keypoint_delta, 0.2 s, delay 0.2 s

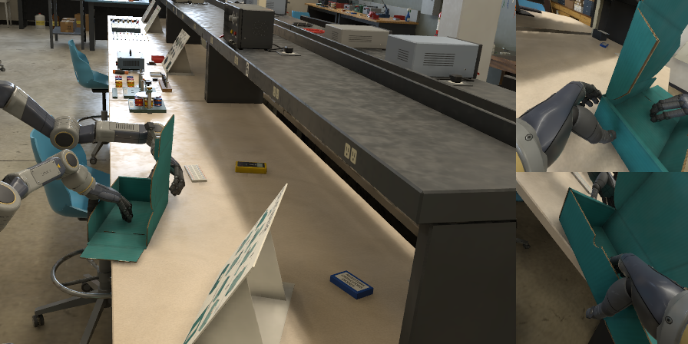R -388 731 1559, 8 100 4, 81 -9 58, 90, tips 15 -5 124, 21 99 126, 4 100 125, -12 99 122, -27 97 106. L -266 689 1755, -25 60 -76, -94 3 34, 68, tips 15 -5 125, 21 -88 125, 4 -88 125, -13 -89 122, -27 -91 109. Base. Camera 1623, 2 33 94, 100 -7 0

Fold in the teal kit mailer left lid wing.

R502519502495492499469511480t500500500i500500500m502474502r500501500l499502499 L471502507506499491518498499t500500500i500500500m500500500r500500500l500500500 B500500500
